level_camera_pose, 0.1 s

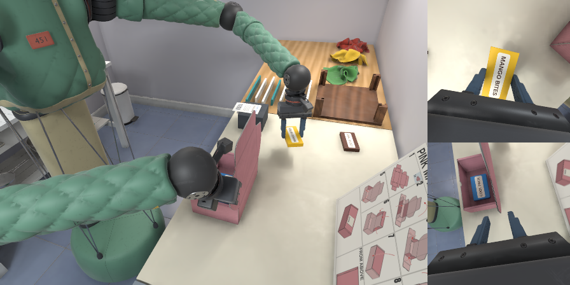R -6 495 440, 24 84 49, 93 -6 -36, 40. L 254 606 823, 0 98 -17, -100 0 -1, 54. Base. Camera 699, -4 61 79, 100 6 0
R499624360524584549593494464040 L563652456500598483400500499054 B500500500

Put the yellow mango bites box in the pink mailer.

R498624360 L562651456501598483400500497052
